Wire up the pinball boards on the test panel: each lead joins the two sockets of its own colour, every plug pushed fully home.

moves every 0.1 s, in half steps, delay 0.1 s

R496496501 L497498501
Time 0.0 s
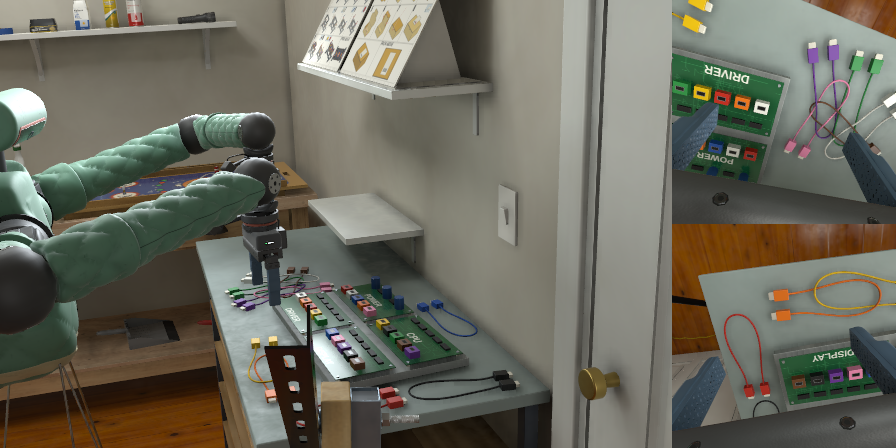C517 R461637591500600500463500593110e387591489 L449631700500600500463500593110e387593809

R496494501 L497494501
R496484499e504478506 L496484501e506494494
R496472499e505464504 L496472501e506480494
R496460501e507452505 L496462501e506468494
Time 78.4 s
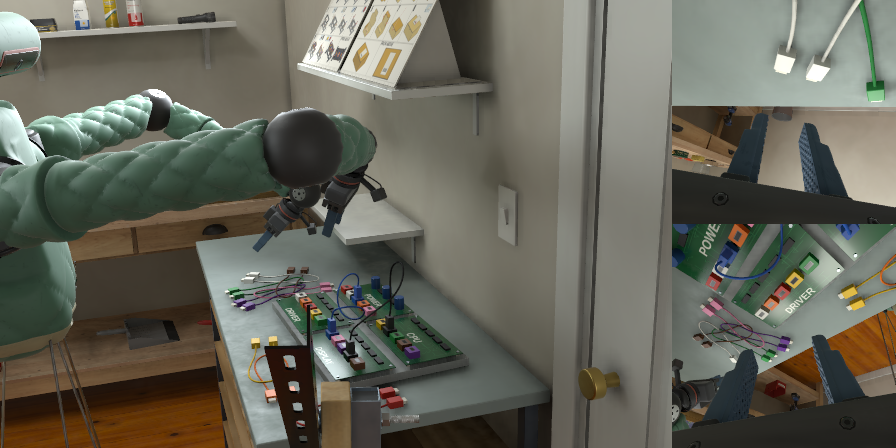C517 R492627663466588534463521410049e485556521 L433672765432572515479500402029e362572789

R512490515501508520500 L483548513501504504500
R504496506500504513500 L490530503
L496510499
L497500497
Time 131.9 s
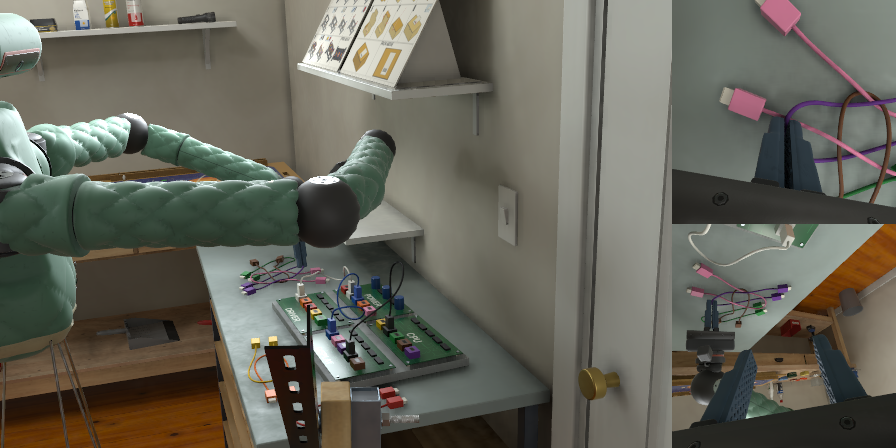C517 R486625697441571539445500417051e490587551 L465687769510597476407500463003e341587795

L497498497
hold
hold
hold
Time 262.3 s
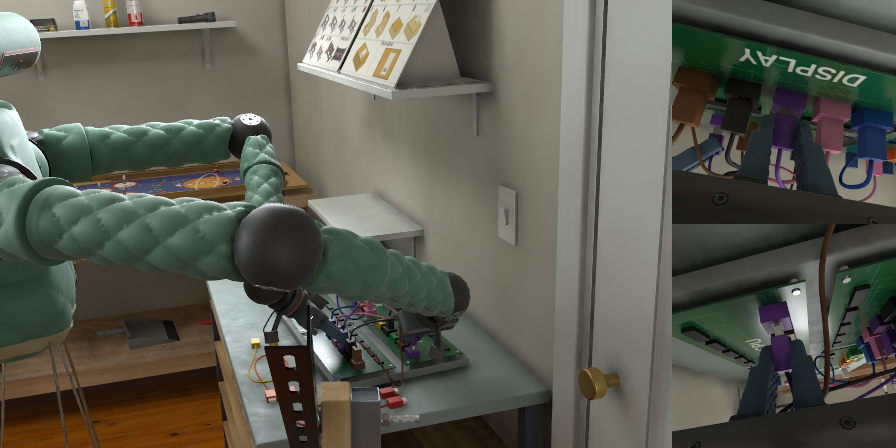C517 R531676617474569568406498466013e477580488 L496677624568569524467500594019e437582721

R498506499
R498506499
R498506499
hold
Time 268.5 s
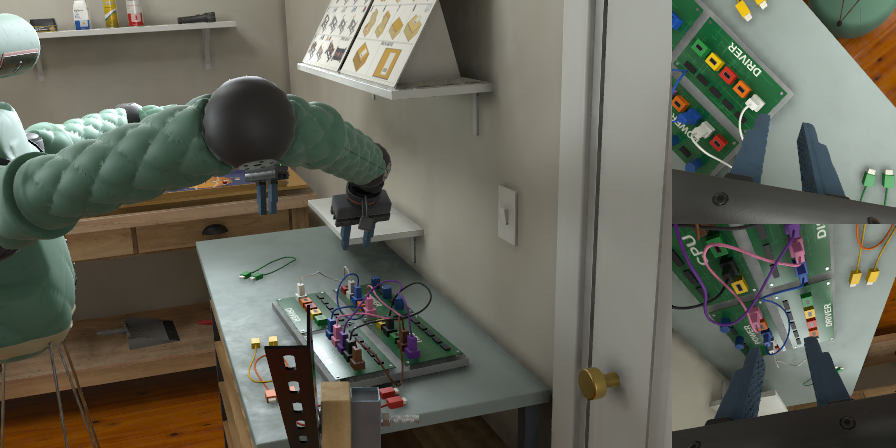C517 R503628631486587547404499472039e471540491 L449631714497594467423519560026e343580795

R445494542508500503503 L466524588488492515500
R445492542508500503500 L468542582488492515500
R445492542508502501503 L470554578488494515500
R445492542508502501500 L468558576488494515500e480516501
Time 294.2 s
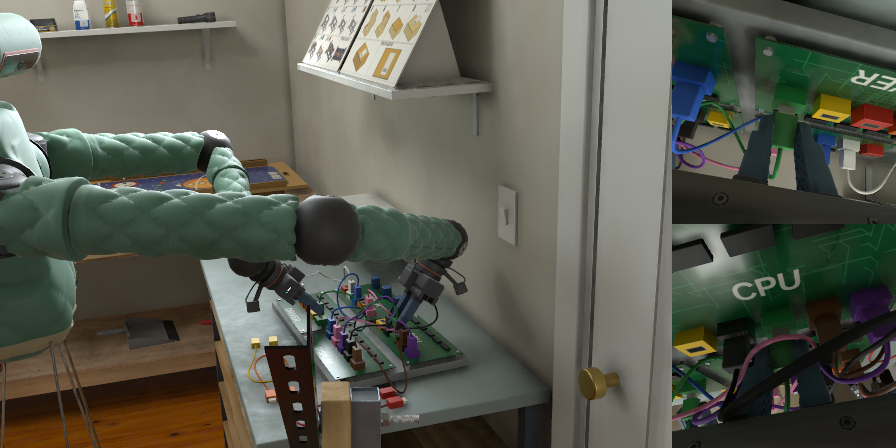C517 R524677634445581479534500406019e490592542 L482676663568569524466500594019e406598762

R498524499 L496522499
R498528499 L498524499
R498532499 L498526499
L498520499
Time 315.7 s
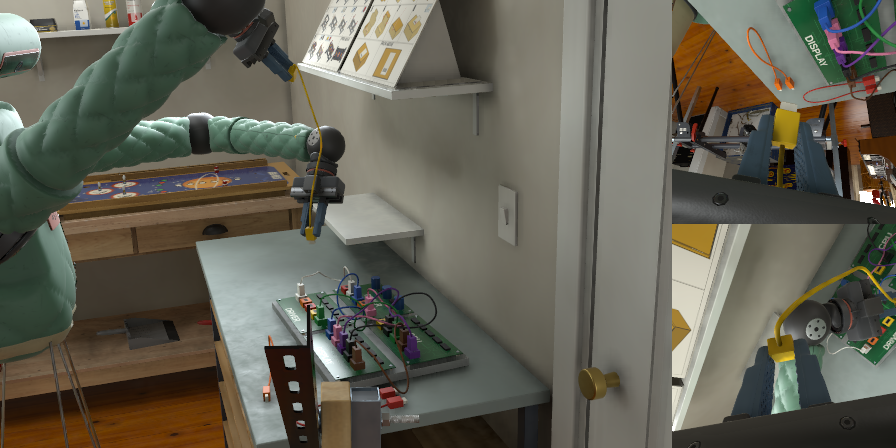C517 R474542668560573532469558425019e460499526 L480628652481580443592495462019e398586769

hold
R499500496
R499512497498498499500 L505498498500502500500
R497530497494494498500 L513500498502506501500
R497560497489490494500 L526500499503512499500
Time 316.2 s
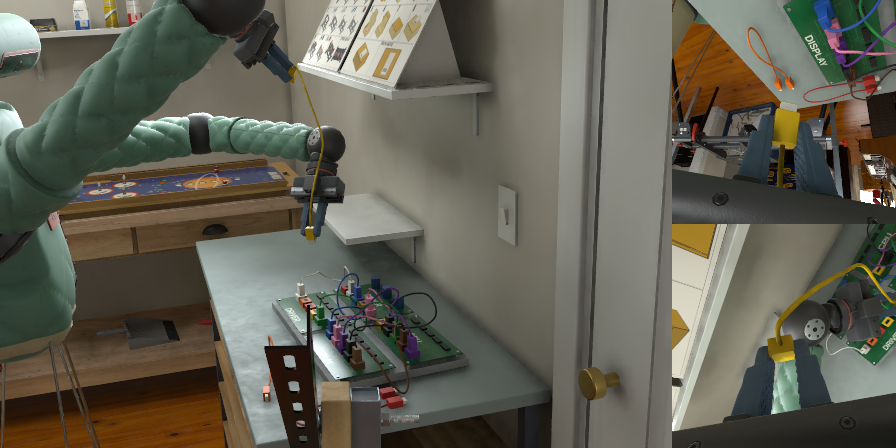C517 R474543668560573532469558424019e460499526 L480627652481580443592495462019e398586769

R497584497488488491500e526528518 L537502496503516499500
R496596499486486491500e526530522 L548504496504520499500
R494600498484484490500e529536525 L556504497506522500500
R495600496484484492500e530540528 L558502498504524499500
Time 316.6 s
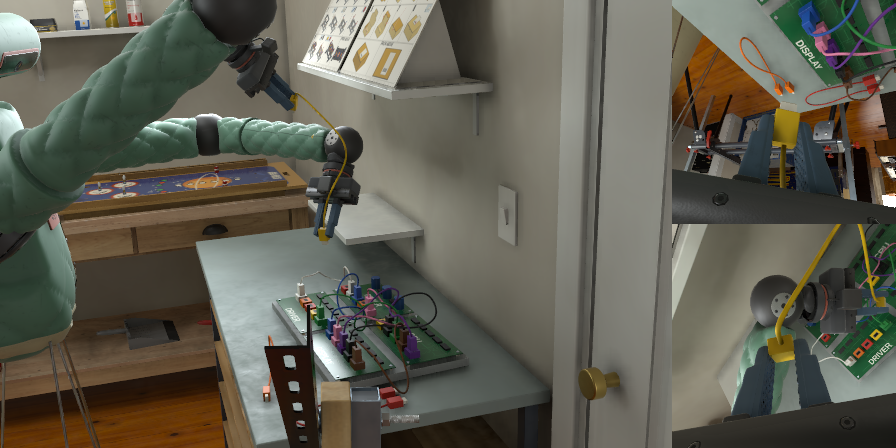C517 R474564668562573530481551416019e465505530 L490629652473581448586496449019e409586760

R493598495484484492500e530538530 L556500499504524499500
R492604497484484492500e530540534 L558502499504526499500
R494598500484484490500e530542536 L556504499502524501500
R492602499484484490500e528544540 L552508497502524501500
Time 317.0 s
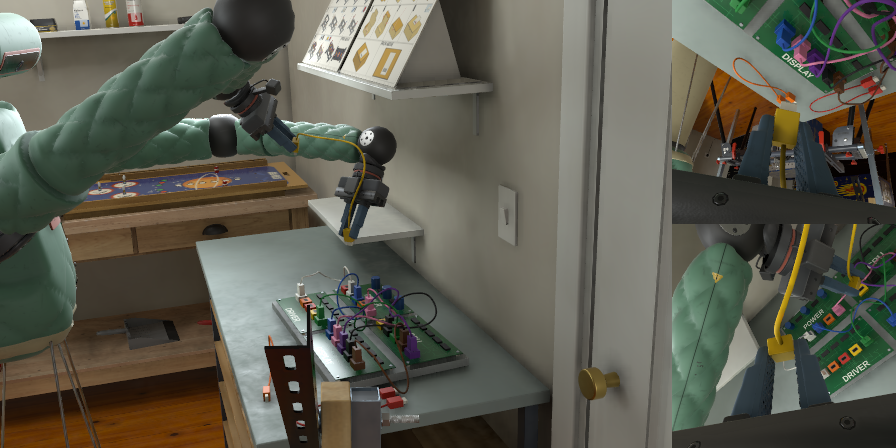C517 R473586668563572529495541409019e470511536 L503630652463582456575498434019e421585747

R494602500484484492500e527546542 L547514500502524501500
R494600500484484492500e529548544 L536524500501524503500
R494600500484484492500e526546546 L525536501501524504500
R494602500484484492500 L517548500499526504500
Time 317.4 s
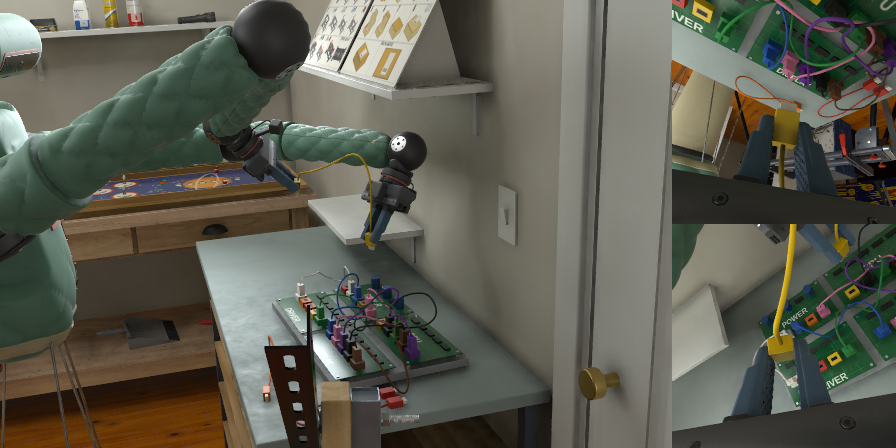C517 R473609668564572528509529405019e475519546 L513635652454581464561500421019e430587735

R494600500484486492500 L512554502499524504500
R494600500482486491500 L509556503499524504500
R493598502484484492500 L508556503499524504500
R491600501484484492500e516552555 L506558500499520504500
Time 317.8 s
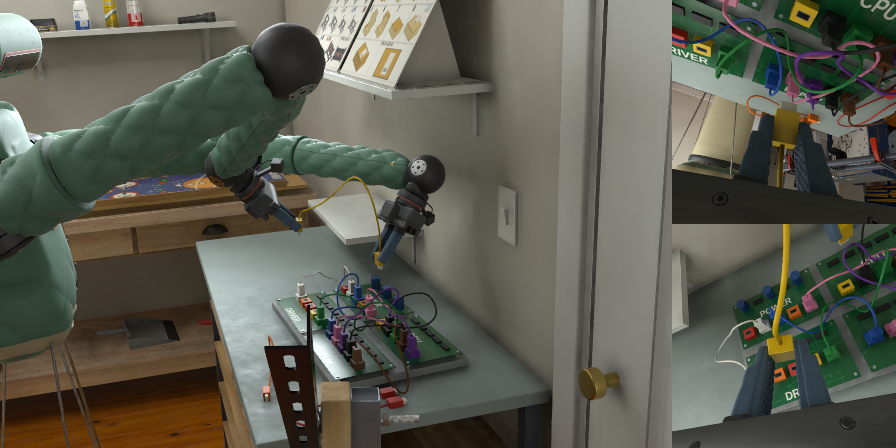C517 R472632668565571526522515404019e480529557 L517647653445579473545500411019e435593725

R492598499484486492500 L504560499496516505500e525520443
R495594502486488493500 L500560500497512503500e525508447
R501596504489490494500 L500558500500508500500
R511592506492494497500 L496558499
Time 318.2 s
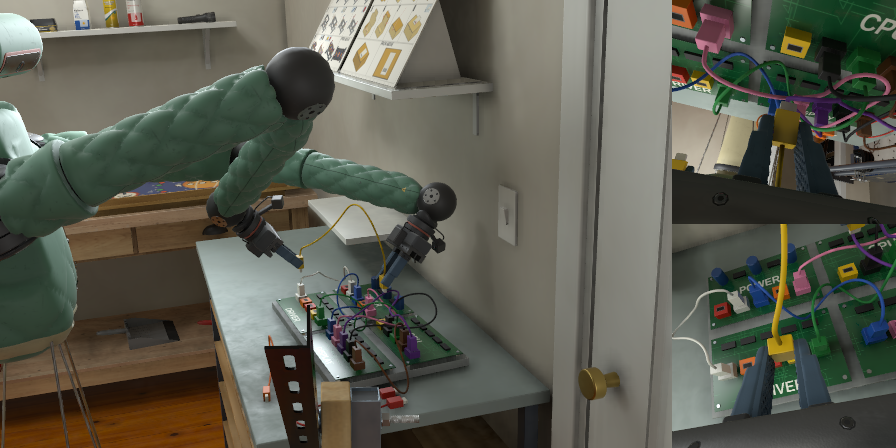C517 R471652668566571525531504405019e481536567 L518659653440576477535500406019e437595720

R519582507 L494552498500502500500
R523562508 L494538498
R522542510e515562495 L492528497
R519524507e515560482 L492516497
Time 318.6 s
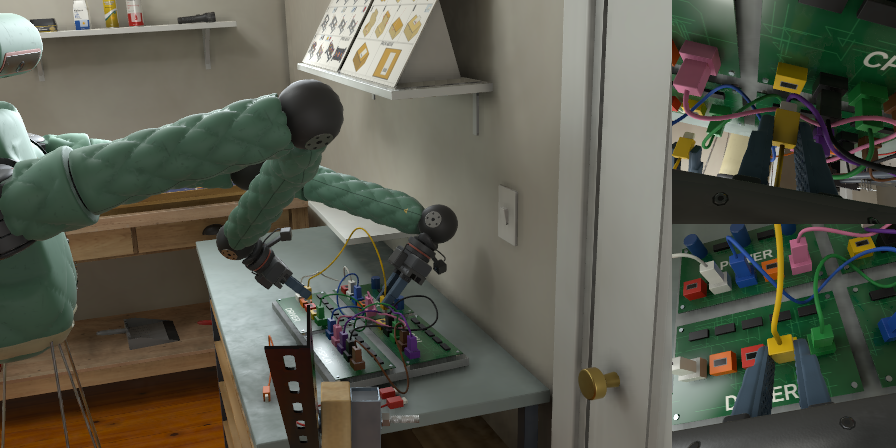C517 R476670670567571524534500406019e484550572 L518671652439576478533500406019e438600717

R512510502e514548478 L494506498
R506500502e510528484 L497500497
R500498500501498498500
hold
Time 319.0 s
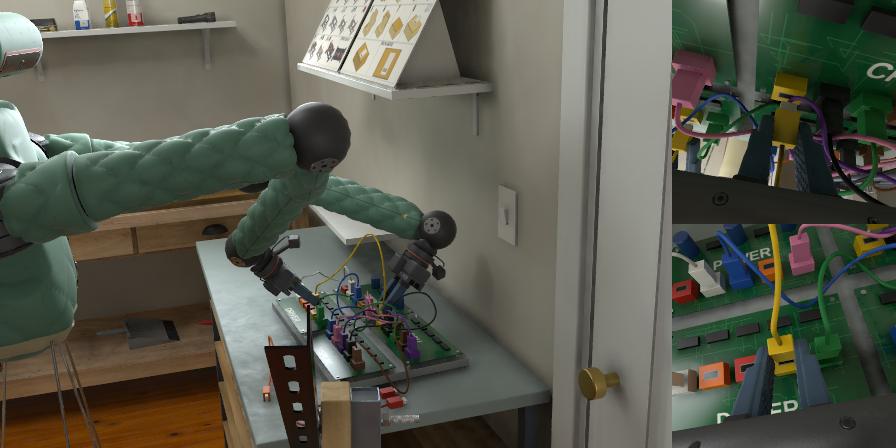C517 R479674671567571524534500406019e487558569 L517674652439576479533500406019e438602717

L497496501
hold
hold
R497498501 L497498501
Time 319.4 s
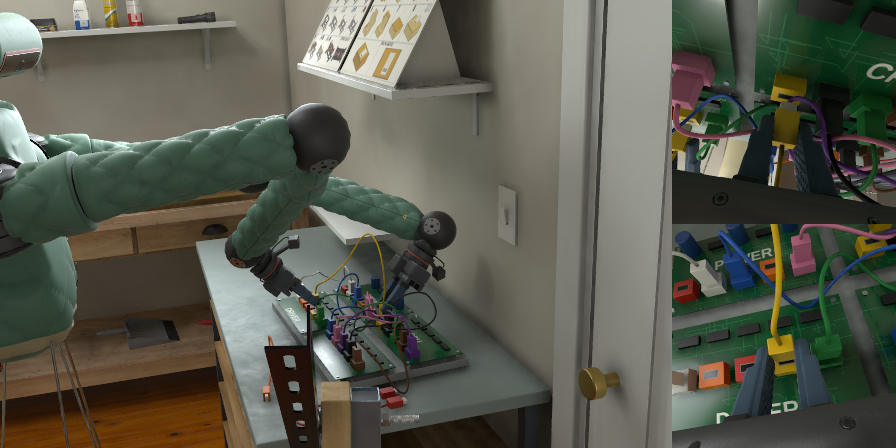C517 R479674671567570525534500406019e487558569 L517674652439576478533500406019e438602717

R494498504
L495498502
L496496501
hold
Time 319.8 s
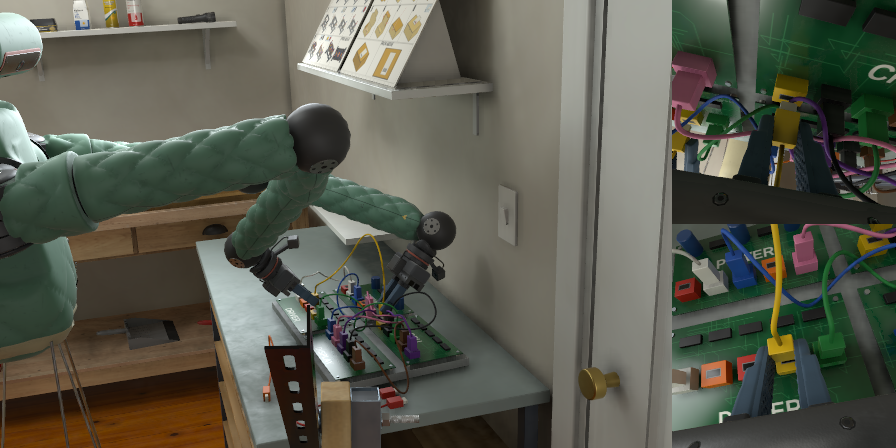C517 R479674672567570525534500406019e486558570 L517674653439576478533500406019e438602717

hold
hold
L495498507
L493496514
L488494521
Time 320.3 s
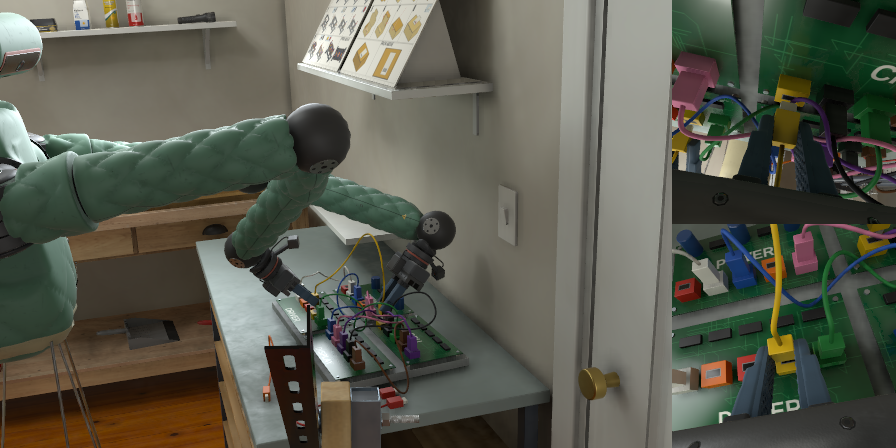C517 R479674672567570525534500406019e487558570 L517674654439576479533500406019e437601718

L487496525
L488496528501498498500
L487496523
L491500514
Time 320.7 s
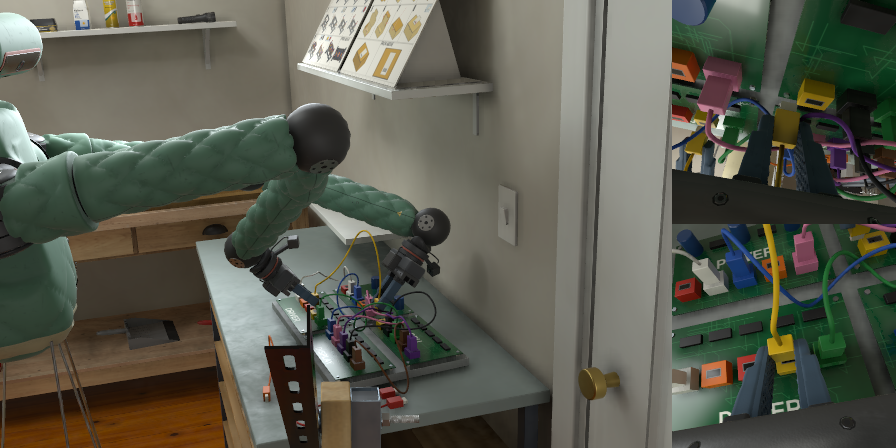C517 R479674672567570525534500406019e486558570 L514673660440577478534500406019e434601724

L498504499
L504502484
L506500477
L505498474
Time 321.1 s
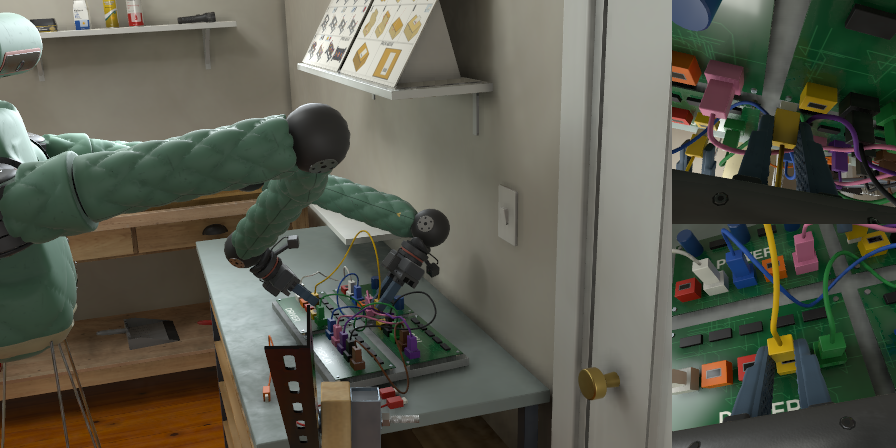C517 R479674672567570525534500406019e487558570 L515674658440577478534500406019e435601723

L505498474
R498496499 L504496478
L504496484
L501498492
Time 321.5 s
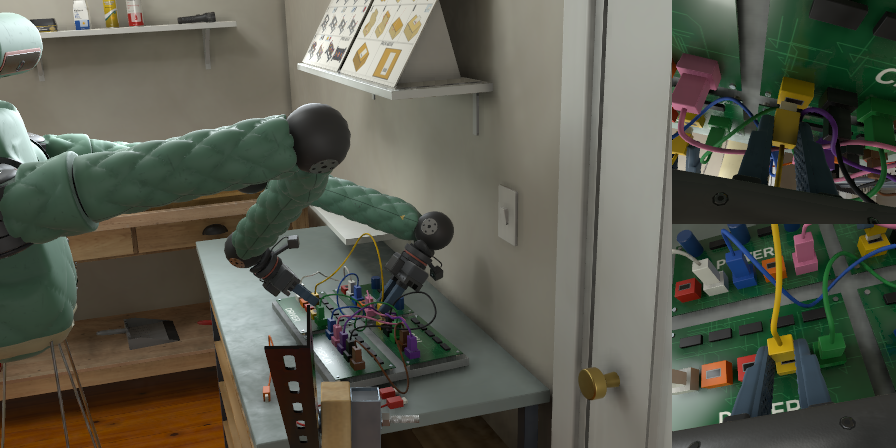C517 R479674672567570525534500406019e487558570 L516675653440577478534500406019e437602719

hold
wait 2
R496500499
R496502499 L498496499502502501500
R496504499
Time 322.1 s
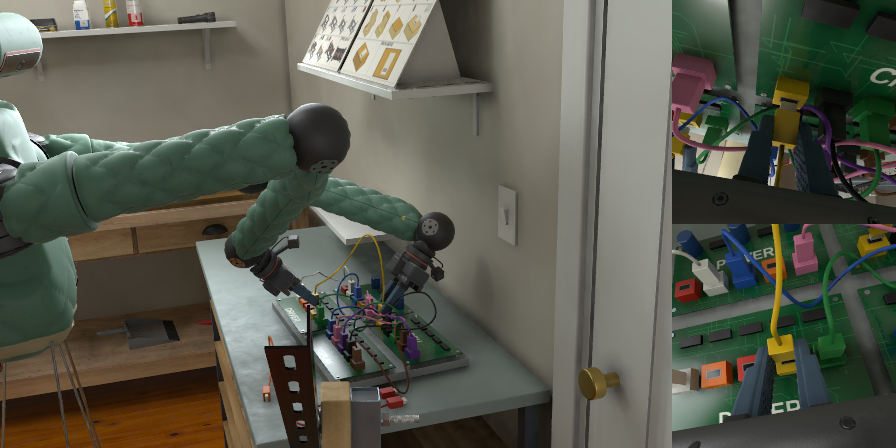C517 R479674672567570525534500406019e487559570 L517675653440577478534500406019e437602718

R496506499 L496500499
R496508499 L496504499
R498508499498500499500 L498508499
R498508499 L498508499
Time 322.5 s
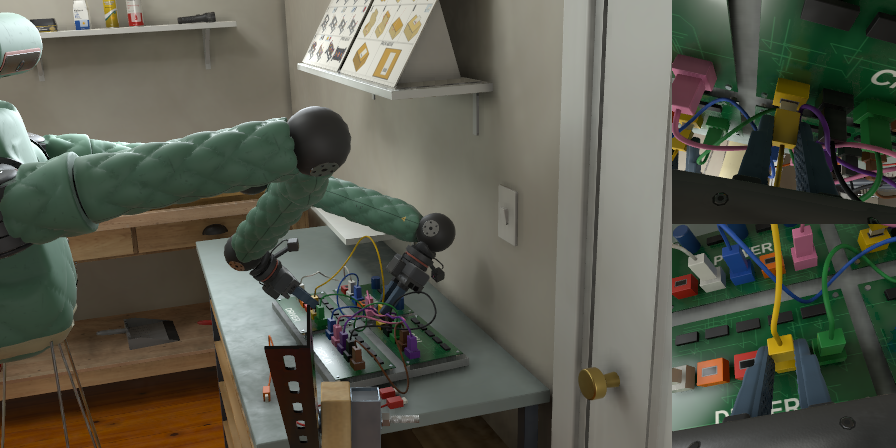C517 R478676672567570525534500406019e487560570 L517676653439577479533501406019e438603717

R498508499499500502500 L498506499
R498508499 L498506499
hold
hold
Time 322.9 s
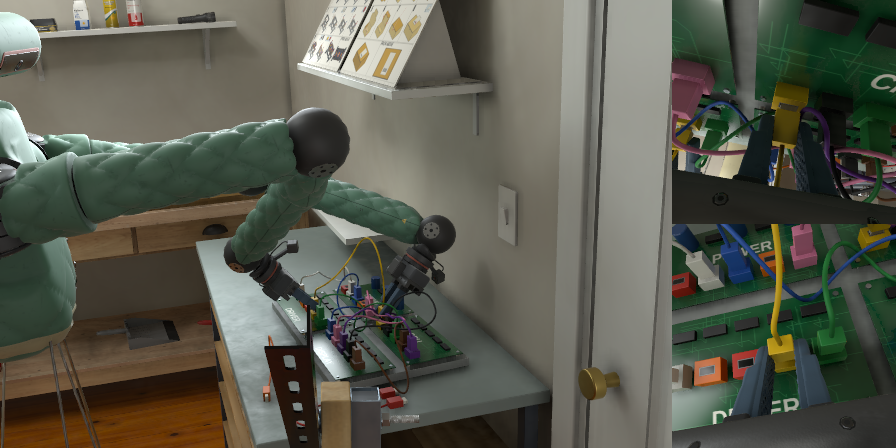C517 R478677672567570524534500406019e487561571 L517676653439577479533501406019e438603716

hold
R498508499 L497506501
R498512499 L497512501
R498518499 L498518499
R498524499 L498522499
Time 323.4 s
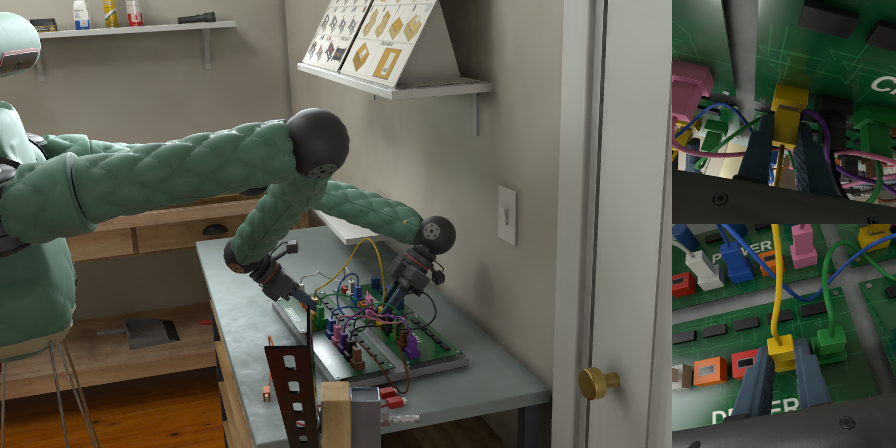C517 R478677672568569524534500406019e487561571 L517677653439576479533501406019e438603716

R498526499 L498524499
R498522499 L498522499
R498524499
R498522499 L498520499
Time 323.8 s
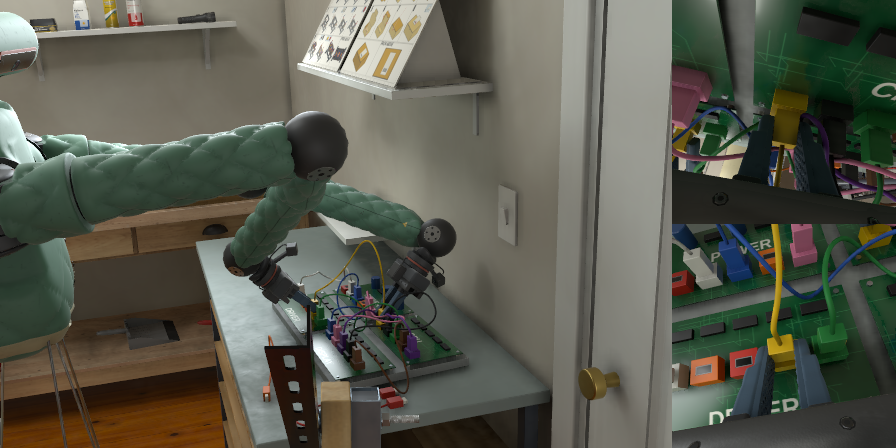C517 R478678672569569525534500406019e487563571 L517678653439576479533501406019e438605714

R498512499 L498510499
R498502499 L498500499
R498500499 L497498501
hold
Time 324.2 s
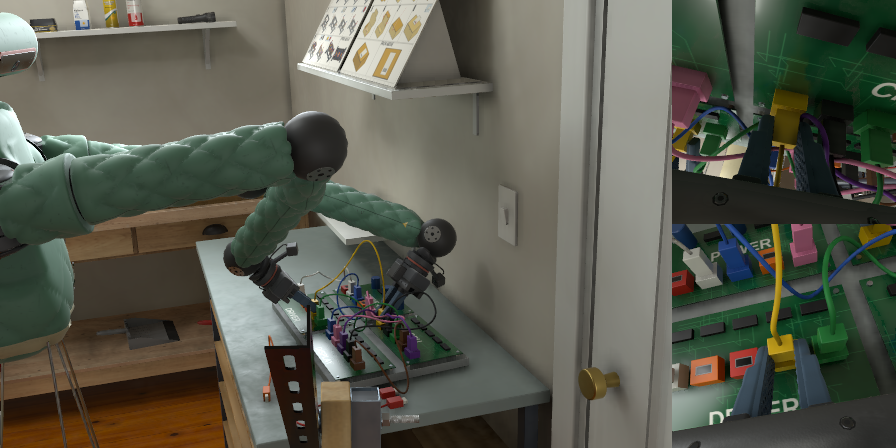C517 R478678672567570524534500406019e487562570 L517678653439576479533501406019e438604715

hold
hold
hold
R496496499 L496496499500500500500
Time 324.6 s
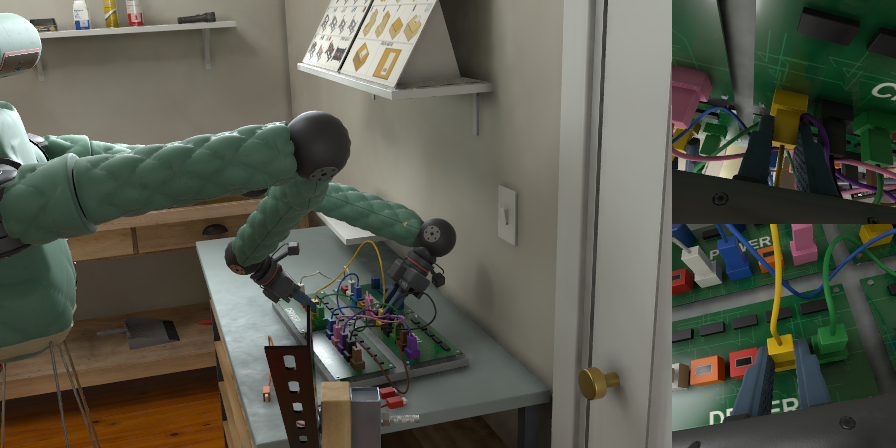C517 R478678672567570524534500406019e487562570 L517678653439576479533501406019e438604716

hold
hold
hold
R496496499501500498510 L496496501500500500510
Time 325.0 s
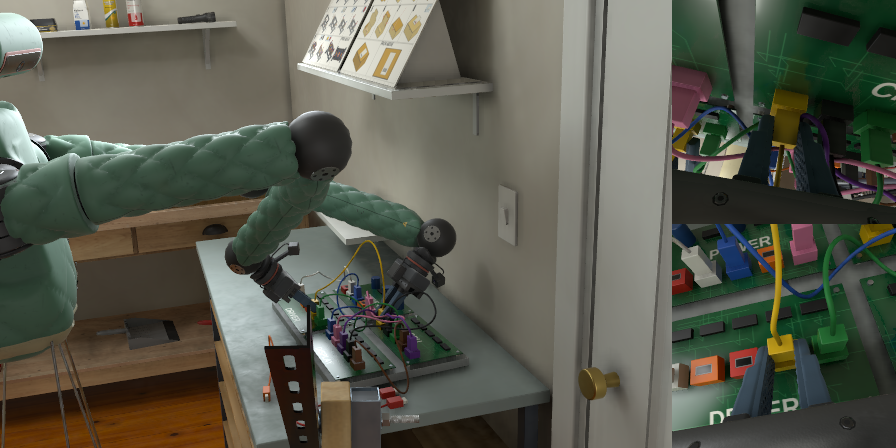C517 R478678672567571524534500406019e487562570 L517678653439576479533501406019e438604716

R496496499501500498507 L496496501500500500507
R496496499500500500500
hold
L496496499
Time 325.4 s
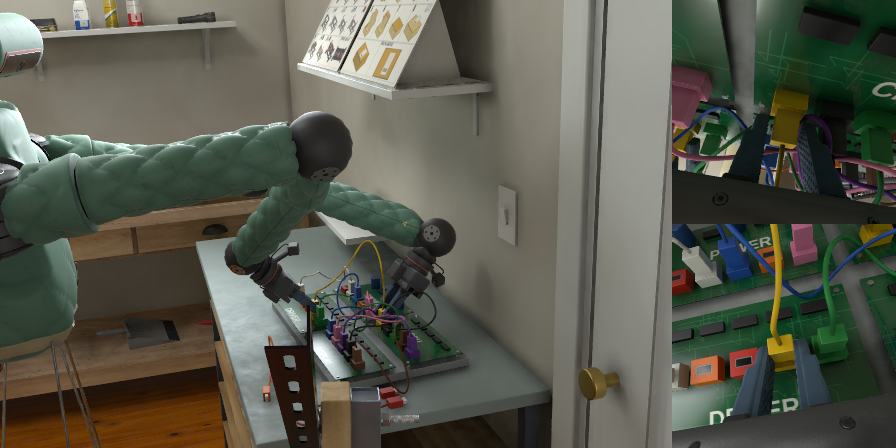C517 R478678672567570525534500406020e487562570 L516678653439576479533501406026e437604717

hold
hold
R494498498 L500498500
R487490495 L502492501501500498500
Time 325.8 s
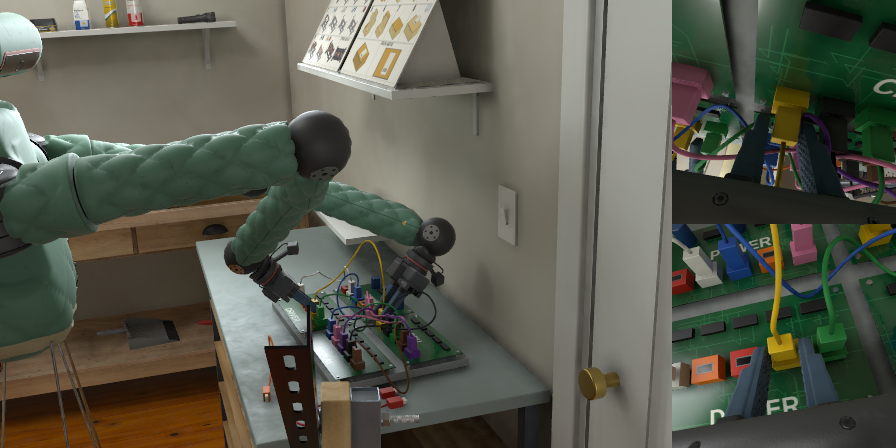C517 R478678672567570524534500406026e487562570 L516677653439576479533501406026e438604716

R472472490 L502480501
R462456486499502502500 L501468503
R460442486500504506500 L504458501501498498500
R464430489502506513500 L506448502504498495500
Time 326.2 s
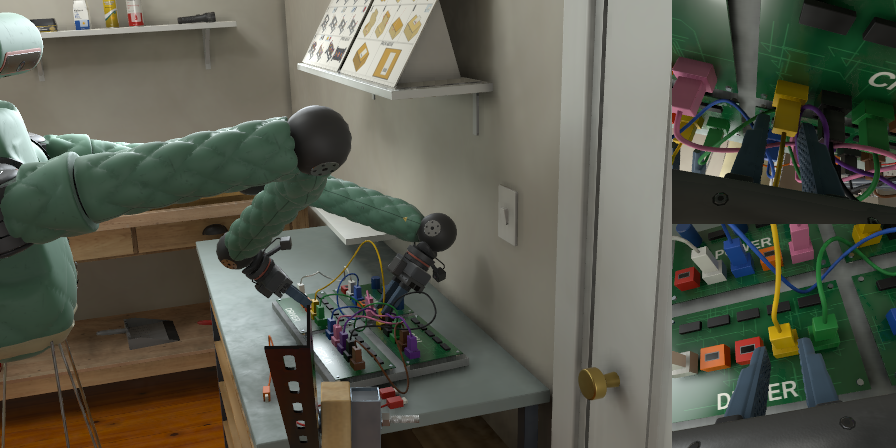C517 R473673670566571524534500406026e487558569 L517674653439577479533501406026e438602717

R475426493501510522500 L504442501507496492500
R485420495501514528500e497456450 L504438501509494488500
R487420495501516532500e496460447 L504438501510492484500
R489420496501518532500e495468449 L501436503512492483500
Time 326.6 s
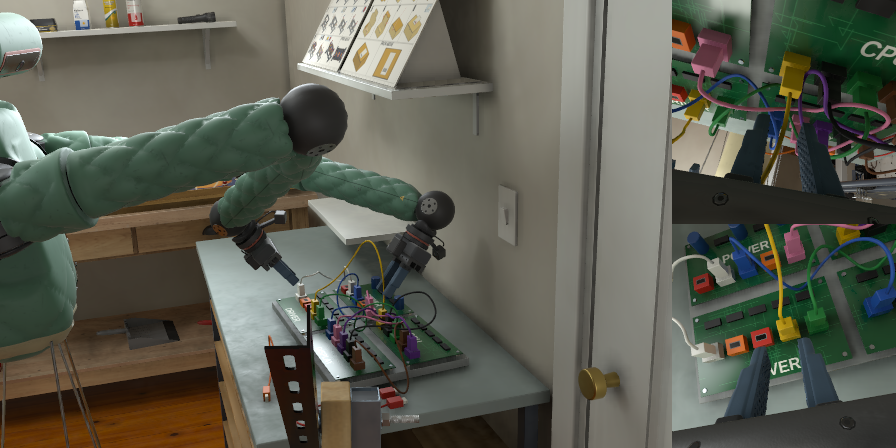C517 R468657668557580520526506404026e485548561 L519662653445581481536503407026e437594721

R489420496499520532500 L503434503512490483500
R488422491497520531497 L503434503513490481500
R490430480495524526500 L502436501511490481500
R490444462493526519495 L499438502508488484500
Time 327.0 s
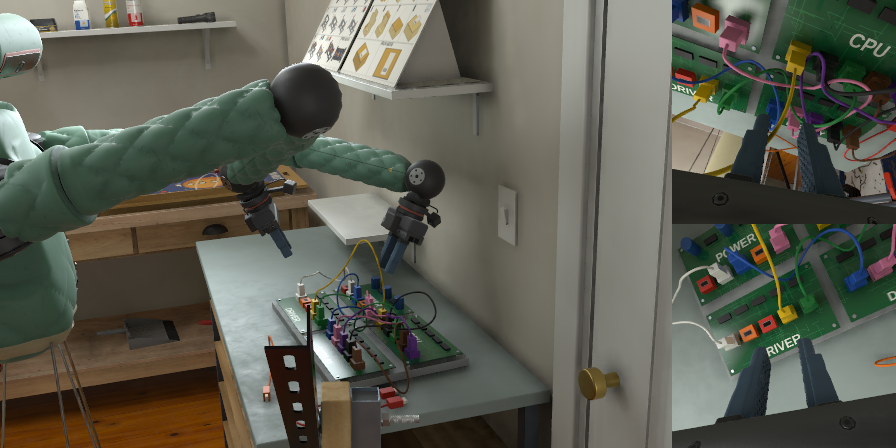C517 R466638666536592512508510401023e483538549 L520647654460590486544506411026e434579728

R489460447491530512500e494482468 L496444505505486487500
R490474435489532507500 L490450505502486490500
R490486426488534504500 L481456510497484497500
R491494425488534504500 L475464510491484501503
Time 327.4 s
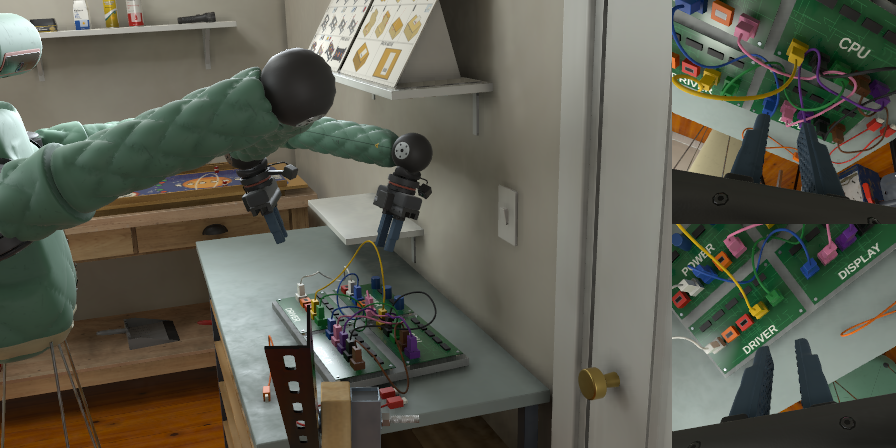C517 R464630653530596498484503401021e481533541 L519635655469594485554504416026e430573735

R489500424487534502500e497496473 L470474513488482504500
R490500422485536499500 L465478515487482508506
R487496423485534499500 L464482517487482508500
R488498421485534499500 L462486518487482508505
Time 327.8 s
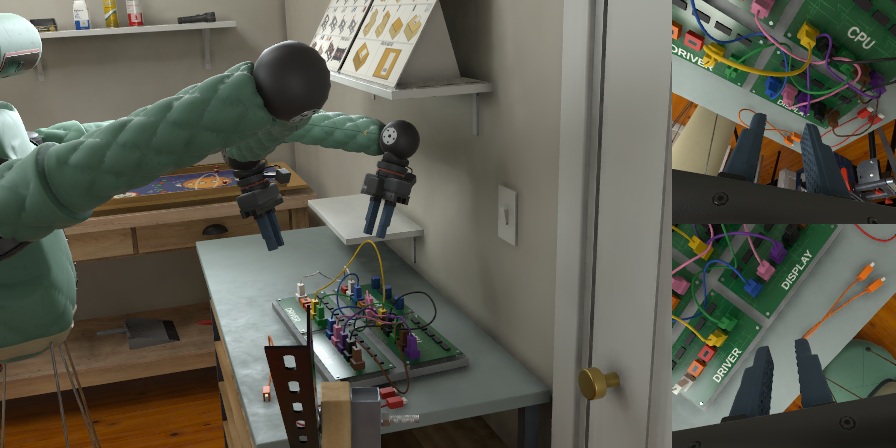C517 R462631639526595484462495408021e480531536 L514631657469592475563500423032e425574742

R489502424486534497500e496498475 L460488517486482510500
R489508430485532495500 L462488516484482509504
R491524443483534494500 L462488518485482512500
R492544457484534492500 L462490518487482512505
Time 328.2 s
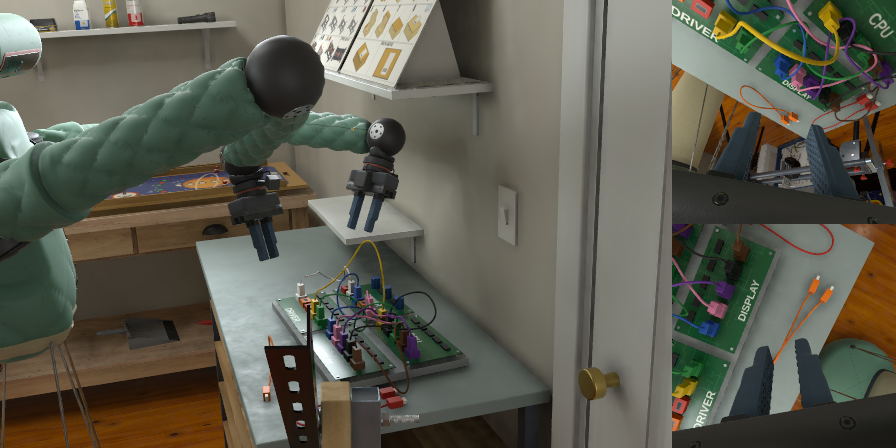C517 R460632620522591466437487423021e479530530 L505628662468585459575497434041e415578754

R496558464484532490500 L463490519485482512500
R496564471484532490500e519536543 L464490517485484512503
R493566472484532490500e518538549 L467490514488488510500
R493564472483530488500 L473490511491490507500
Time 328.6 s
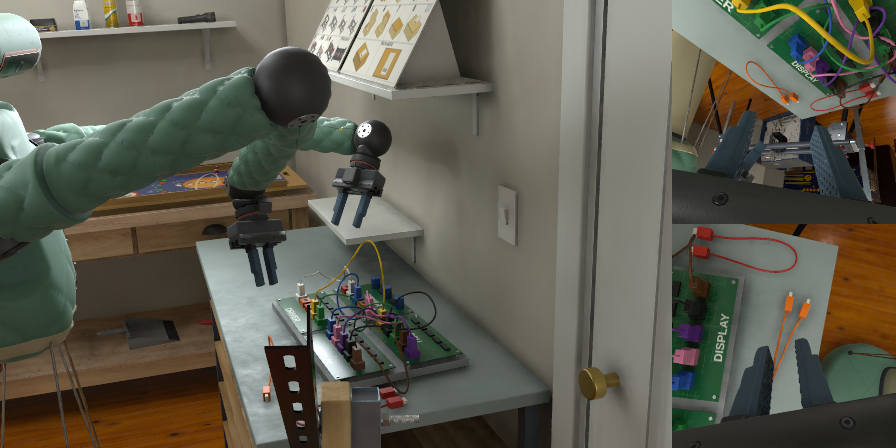C517 R459646613517585450419483444021e482536538 L497626666466577446583497444049e407582762

R494564470484528486500 L479492505494492506500
R494564468485528484500 L487494502496496505500
R493564466483528483500
R494560464483528483500e513546541
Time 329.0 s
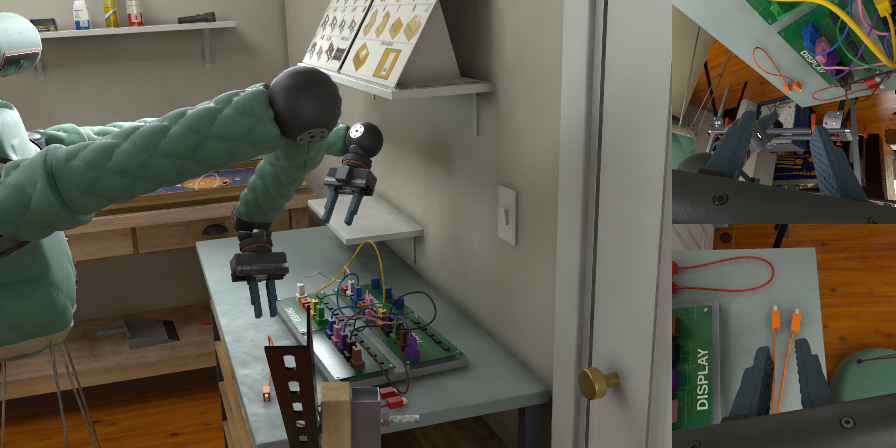C517 R458658608514577438408486462021e485543545 L494625668466574442586499448049e404583765

R495556460485526484500e509542533
R493552459485522484500
R493552466486518484500
R493550472490514488500
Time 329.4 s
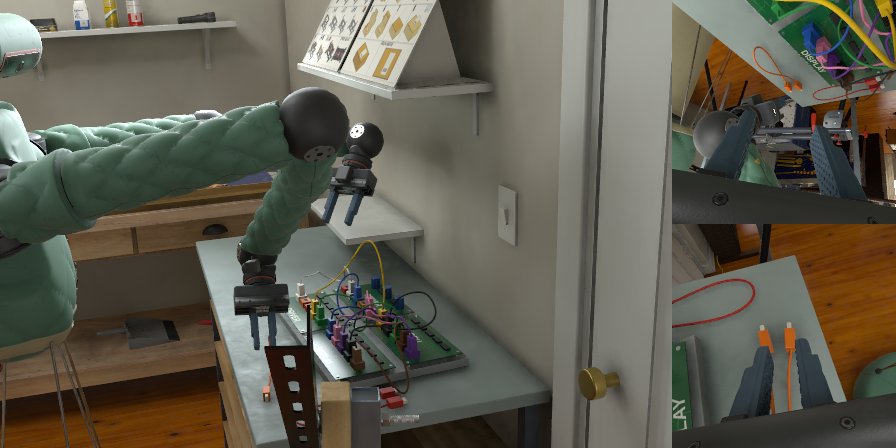C517 R457671600510567426402495482021e487551552 L494626668466574442586499448049e404583765

R495538483494508494500
R499524491
R499508497
hold
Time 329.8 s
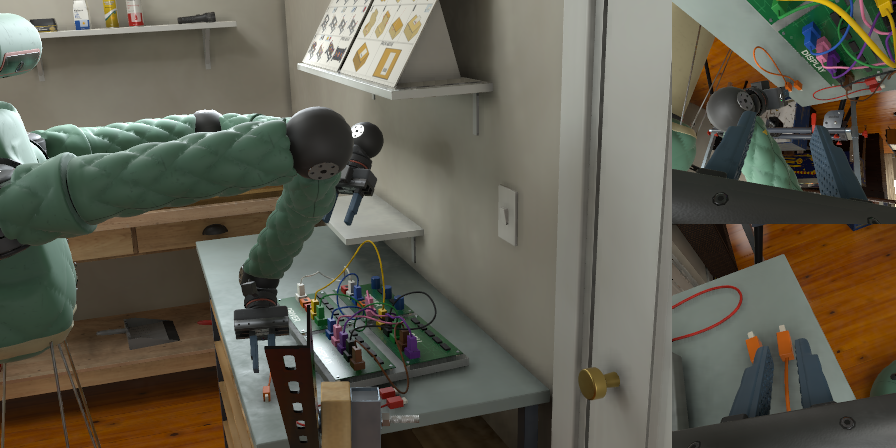C517 R457681596508562422401500489021e488559555 L494626668466574442586499448049e404583765

hold
hold
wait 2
R499500496 L499498496
hold
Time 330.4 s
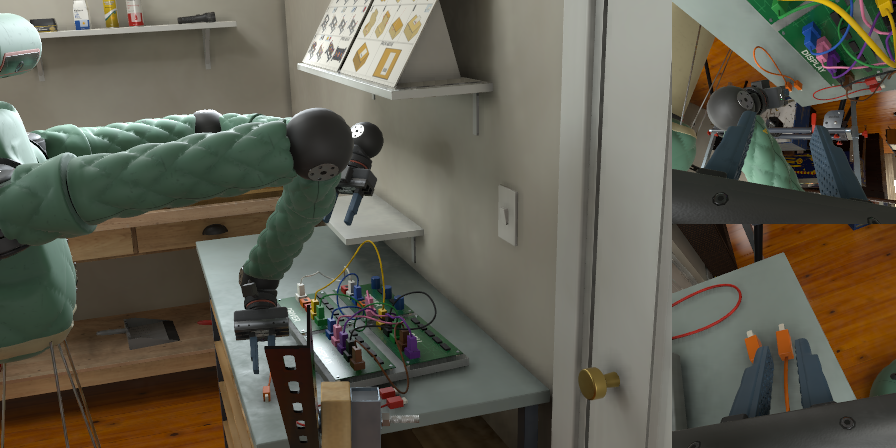C517 R456681596508562422401500489021e488559555 L494625668466574442586499448049e404583765

hold
R499498497501500498500
hold
hold
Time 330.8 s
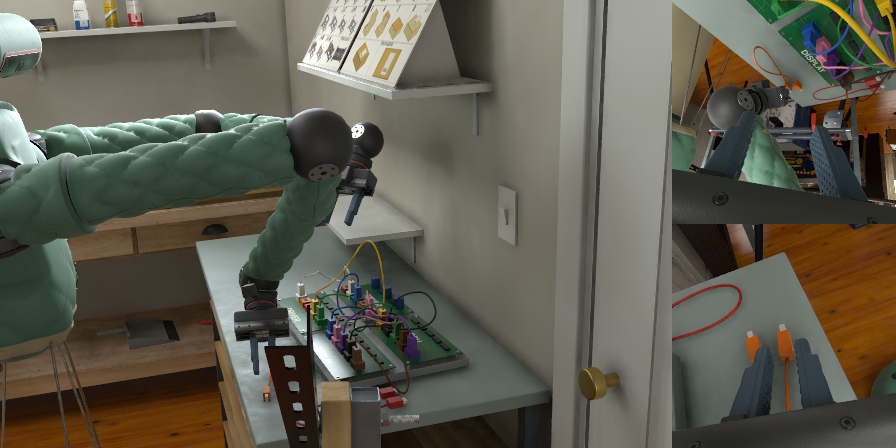C517 R456681596508562422401500489021e488559555 L494626668466574442586499448049e404583765

R500504494502500501500 L499496496
R502514488
R503524480504500501500
R504532472e506538470
